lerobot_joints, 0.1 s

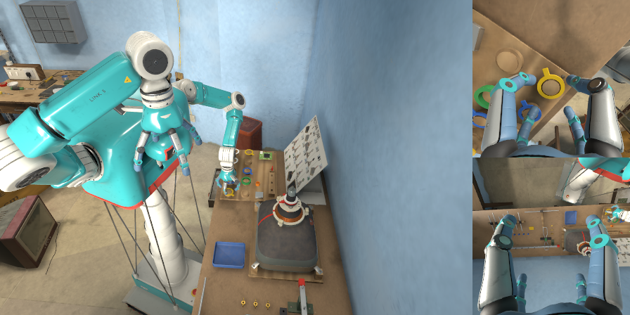R joints 133 68 -86 87 133 -113 -7, 365 -245 1418, 0 0 -100, 48 88 1, 126, tips 0 -73 123, 72 0 123, 0 72 123, -72 0 123. L joints 28 60 -78 124 -140 70 -5, 233 279 776, -1 0 -100, 15 -99 0, 64, tips 0 39 123, 39 0 123, 0 -39 123, -39 0 123. Torso joints 537. Base. Camera 706 -630 1806, -33 70 -63, 91 42 -1
{"right_j1.pos": 133.3, "right_j2.pos": 67.9, "right_j3.pos": -85.7, "right_j4.pos": 86.8, "right_j5.pos": 132.6, "right_j6.pos": -113.5, "right_j7.pos": -7.4, "right_grip.pos": 100, "right_thumb_x.pos": 0.0, "right_thumb_y.pos": -72.6, "right_thumb_z.pos": 123.2, "right_index_x.pos": 72.4, "right_index_y.pos": 0.0, "right_index_z.pos": 123.3, "right_middle_x.pos": 0.0, "right_middle_y.pos": 72.4, "right_middle_z.pos": 123.3, "right_ring_x.pos": -72.4, "right_ring_y.pos": 0.0, "right_ring_z.pos": 123.3, "left_j1.pos": 28.0, "left_j2.pos": 60.5, "left_j3.pos": -77.5, "left_j4.pos": 123.8, "left_j5.pos": -139.8, "left_j6.pos": 70.5, "left_j7.pos": -5.3, "left_grip.pos": 51, "left_thumb_x.pos": 0.0, "left_thumb_y.pos": 38.8, "left_thumb_z.pos": 122.9, "left_index_x.pos": 39.1, "left_index_y.pos": 0.0, "left_index_z.pos": 122.9, "left_middle_x.pos": 0.0, "left_middle_y.pos": -38.8, "left_middle_z.pos": 123.2, "left_ring_x.pos": -38.8, "left_ring_y.pos": 0.0, "left_ring_z.pos": 123.1, "t1.pos": 536.6, "forward.pos": 0.0, "left.pos": 0.0, "turn_left.pos": 0.0}

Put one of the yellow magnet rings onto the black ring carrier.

{"right_j1.pos": 133.3, "right_j2.pos": 67.9, "right_j3.pos": -85.7, "right_j4.pos": 86.8, "right_j5.pos": 132.6, "right_j6.pos": -113.5, "right_j7.pos": -7.4, "right_grip.pos": 100, "right_thumb_x.pos": 0.0, "right_thumb_y.pos": -72.5, "right_thumb_z.pos": 123.2, "right_index_x.pos": 72.3, "right_index_y.pos": 0.0, "right_index_z.pos": 123.3, "right_middle_x.pos": 0.0, "right_middle_y.pos": 72.3, "right_middle_z.pos": 123.3, "right_ring_x.pos": -72.3, "right_ring_y.pos": 0.0, "right_ring_z.pos": 123.3, "left_j1.pos": 27.8, "left_j2.pos": 60.2, "left_j3.pos": -77.7, "left_j4.pos": 123.1, "left_j5.pos": -140.0, "left_j6.pos": 70.0, "left_j7.pos": -5.7, "left_grip.pos": 51, "left_thumb_x.pos": 0.0, "left_thumb_y.pos": 38.9, "left_thumb_z.pos": 123.0, "left_index_x.pos": 39.4, "left_index_y.pos": 0.0, "left_index_z.pos": 123.0, "left_middle_x.pos": 0.0, "left_middle_y.pos": -38.9, "left_middle_z.pos": 123.2, "left_ring_x.pos": -39.2, "left_ring_y.pos": 0.0, "left_ring_z.pos": 123.1, "t1.pos": 536.6, "forward.pos": 0.0, "left.pos": 0.0, "turn_left.pos": 0.0}
